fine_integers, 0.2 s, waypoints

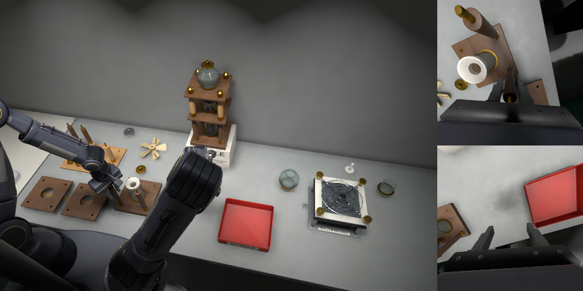R 382 -278 981, 1 0 -100, -23 -97 0, 72. L 355 78 918, 0 1 -100, -89 45 0, 30. Base. Camera -119 -472 1887, 63 15 -77, 21 -98 -2
38199,-27790,98076,-31167,3698,-97,7172,35475,7794,91818,-16503,26685,65,3021,0,0,0

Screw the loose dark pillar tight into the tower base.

38209,-27801,98071,-31162,3697,-97,7172,35456,7756,91857,-22491,21830,63,3021,-1,-10,0
